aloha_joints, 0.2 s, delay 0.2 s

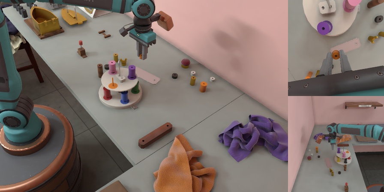R joints 32 2 98 0 80 -39, 581 -327 164, 1 0 -100, -12 99 0, 19. Base. Camera 28 -1089 817, 44 58 -69, 82 -58 3
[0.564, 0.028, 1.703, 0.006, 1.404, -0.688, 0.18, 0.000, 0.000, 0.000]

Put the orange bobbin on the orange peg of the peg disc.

[0.706, -0.109, 1.759, 0.000, 1.487, -0.539, 0.00, 0.000, 0.000, 0.000]
